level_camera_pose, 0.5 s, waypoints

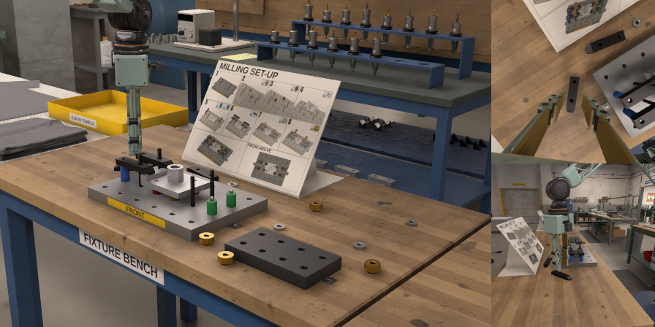R -289 513 1689, 0 100 -2, 13 -2 -99, 48. Camera 1436, 0 32 95, 100 -1 0
R428628672500600498513498401048

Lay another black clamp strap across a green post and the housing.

R428640673500600500513500401048
